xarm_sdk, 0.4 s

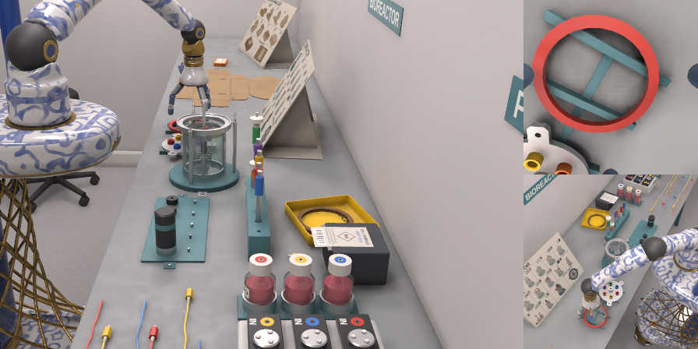R 332 492 67, 1 0 -100, 99 12 1, 135, tips 0 -75 147, 65 38 146, -65 37 147. Base. Camera 688 -1296 668, -7 91 -41, 100 9 3
arm.set_servo_cartesian([331.9, 491.8, 66.8, 179.5, 0.3, 97.0])
arm.set_gripper_position(805)
arm.move_thumb(0.0, -75.5, 146.8)
arm.move_index(65.2, 37.9, 146.5)
arm.move_middle(-65.0, 37.3, 146.8)
base.move(0.0, 0.0, 0.0)

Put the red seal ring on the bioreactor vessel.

arm.set_servo_cartesian([333.6, 491.4, 66.5, 179.6, 0.3, 97.0])
arm.set_gripper_position(804)
arm.move_thumb(0.0, -75.4, 146.9)
arm.move_index(65.2, 37.8, 146.5)
arm.move_middle(-65.1, 36.8, 146.9)
base.move(-16.8, 1.2, 0.0)
